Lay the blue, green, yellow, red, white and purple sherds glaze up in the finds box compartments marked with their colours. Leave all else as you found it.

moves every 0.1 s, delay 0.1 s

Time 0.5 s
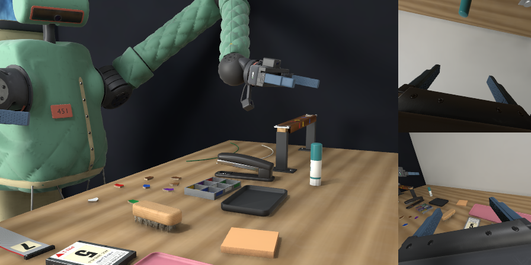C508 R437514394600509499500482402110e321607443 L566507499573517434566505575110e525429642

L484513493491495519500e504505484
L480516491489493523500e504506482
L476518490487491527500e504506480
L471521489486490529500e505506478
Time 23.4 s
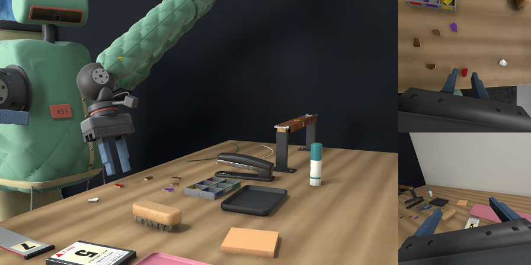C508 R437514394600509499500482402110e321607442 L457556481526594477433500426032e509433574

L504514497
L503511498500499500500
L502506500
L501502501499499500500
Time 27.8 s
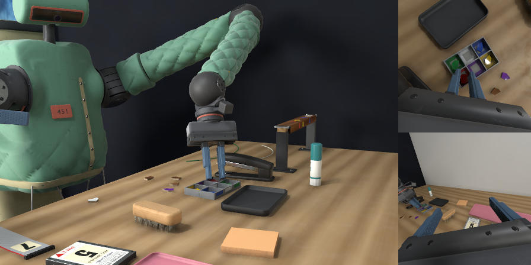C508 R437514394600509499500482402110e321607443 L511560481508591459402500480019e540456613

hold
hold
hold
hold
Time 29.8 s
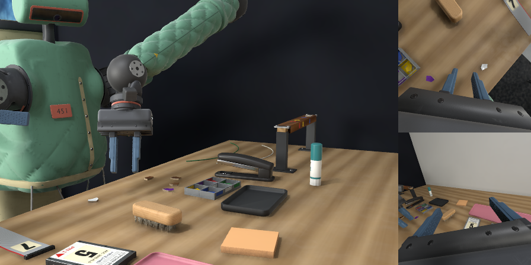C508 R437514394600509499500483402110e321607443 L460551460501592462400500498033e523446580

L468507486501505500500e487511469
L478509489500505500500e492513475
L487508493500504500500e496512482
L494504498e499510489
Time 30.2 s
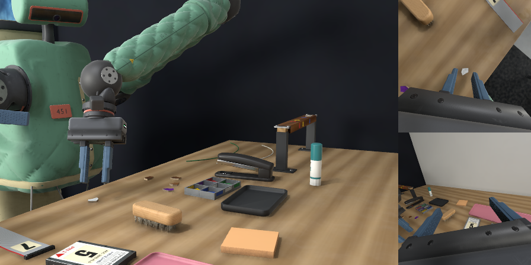C508 R437514394600509499500483402110e321607442 L448555454499593463400501505033e517448568

L498500500500501501500e501508494
hold
hold
L500506499500502500500
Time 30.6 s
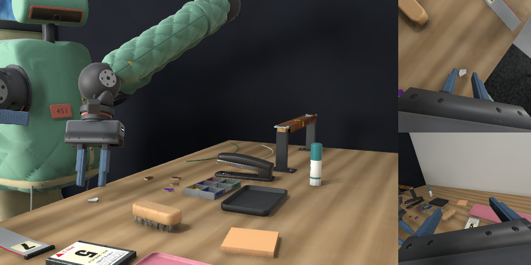C508 R437514394600509499500482402110e321607443 L447556454497593464400500507033e516450566

L501513497500505500500
L501514497500505500500
L501511498499504500500
L500507499499503499500
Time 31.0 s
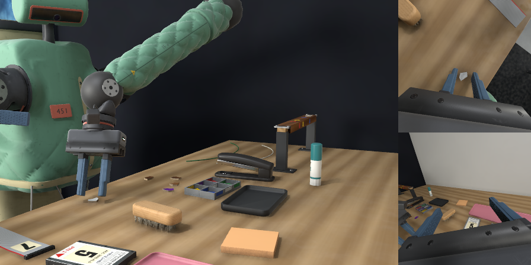C508 R437514394600509499500483402110e321607443 L448562452495593464401499513033e518454564

L499502500
L499500501500501500500
hold
L500499501500500500483
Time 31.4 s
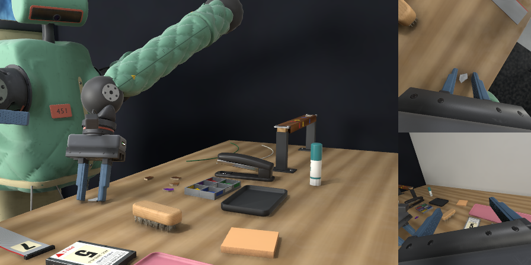C508 R437514394600509499500482402110e321607443 L448563452494593464401500515033e518456563

hold
hold
hold
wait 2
L500492501
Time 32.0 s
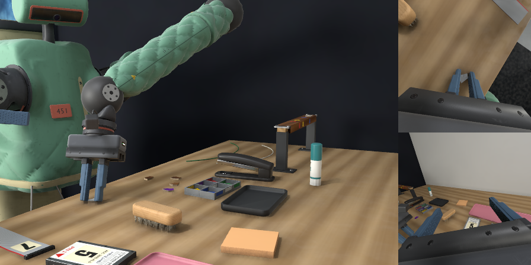C508 R437514394600509499500483402110e321607443 L448563451495593464401500515019e518456563

L501486502e499498501
L507480503499498500500e501494507
L515477505499496500500e505494513
L529478509499495500500e512497520
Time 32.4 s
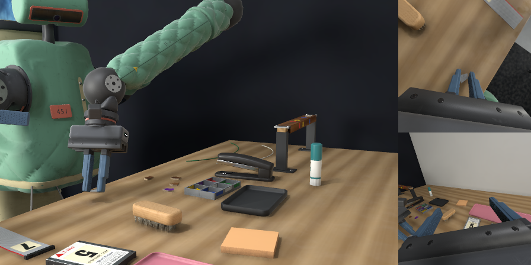C508 R437514394600509499500483402110e321607442 L450557452495593463401500513019e518453566

L540483511499494500500e517500526
L546487512499494501500e518502528
L547491513499494500500
L548493513499494500500
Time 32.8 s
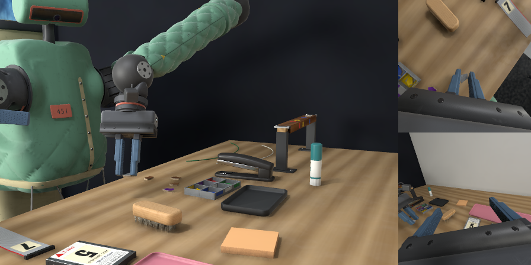C508 R437514394600509499500482402110e321607442 L468551456498592461400500505019e525451578

L547496513499494500500
L547498513499494500500e513507523
L547499513499493499500
L548501513499493499500
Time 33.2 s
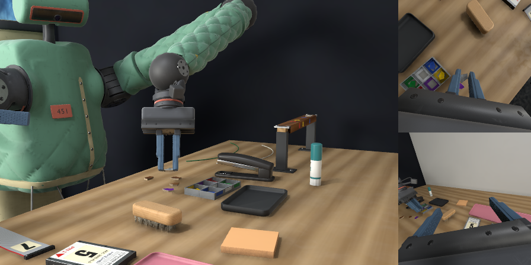C508 R437514394600509499500482402110e321607442 L489550462501592460400499495019e532452591

L547503513499494500500
L542506512499494500500e511511516
L535507510499494499500e507508509
L523507507499495499500e505508503
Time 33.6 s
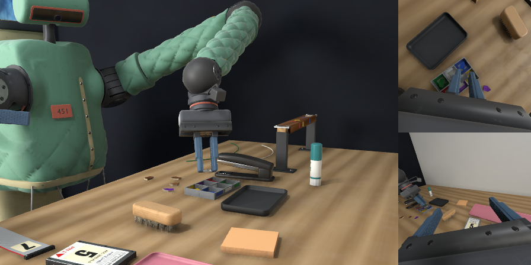C508 R437514394600509499500482402110e321607442 L508552466505591459401500486019e537455602

L515509505499495500500e503508499
L506505503e502507496
hold
L500498501500500499500
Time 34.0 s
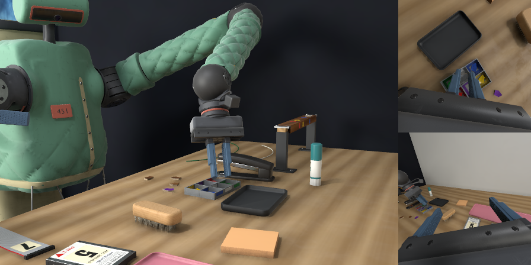C508 R437514394600509499500483402110e321607443 L514555468508591459402499480019e538457604

hold
L499499501
L499504501
L500509501
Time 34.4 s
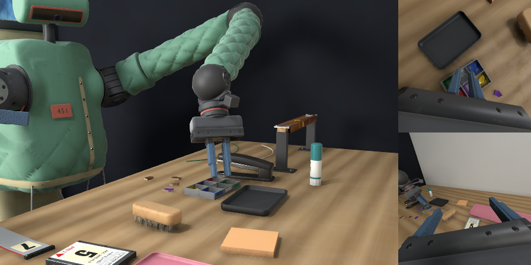C508 R437514394600509499500482402110e321607443 L514556468509591459402500480019e538457604

L500509501
L500506502
L500502502
L500500501500500500503
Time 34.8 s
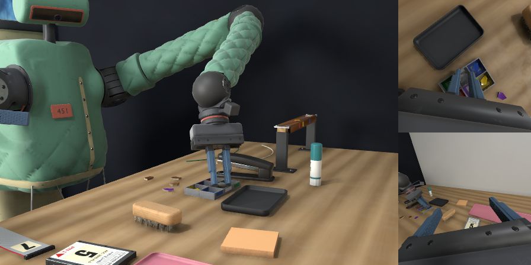C508 R437514394600509499500483402110e321607443 L514560468509591459402500480019e539459603

hold
hold
hold
hold
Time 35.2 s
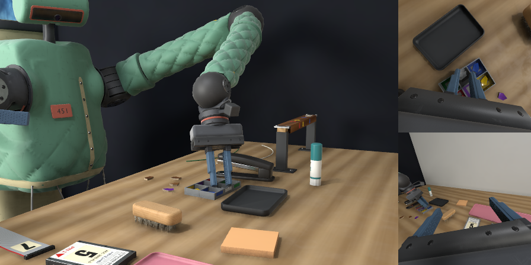C508 R437514394600509499500482402110e321607443 L514560468508591459402500480022e539459603

hold
hold
hold
L499492502
L498486502e499498500
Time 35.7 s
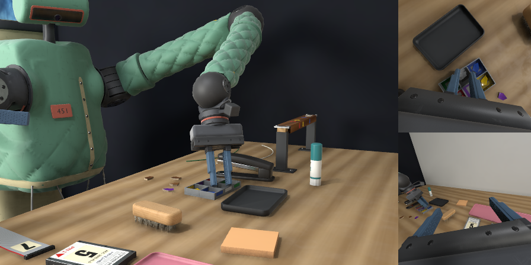C508 R437514394600509499500482402110e321607443 L514560468508591459402500480022e539459603

L493483503e497494499
L485483504500501500500e495491497
L473486507501501500500
L464490509502501501505
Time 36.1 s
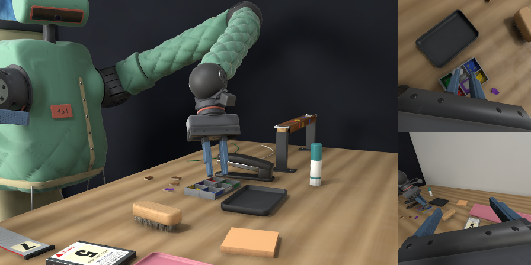C508 R437514394600509499500482402110e321607443 L511554469508591459402500481022e537455604

L460494509502501501500e492492487
L461499509502501500511e491492484
L464504507502501500500e492496481
L470507505502501501505e494501481
